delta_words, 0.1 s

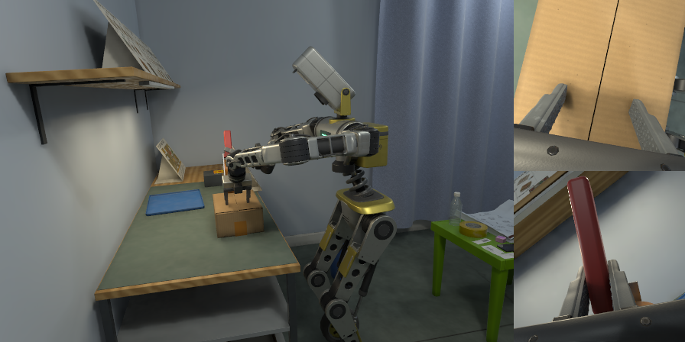R -159 274 1591, -91 -41 5, -14 42 90, 22. L -106 436 1322, -7 90 42, 99 0 17, 76. Base. Camera 556, -1 23 97, 100 6 0

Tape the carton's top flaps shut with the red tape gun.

R right 2 up 3 near 19 tipaway 3 close 22 L left 2 down 6 near 1 tipaway 0 open 1 B500500500
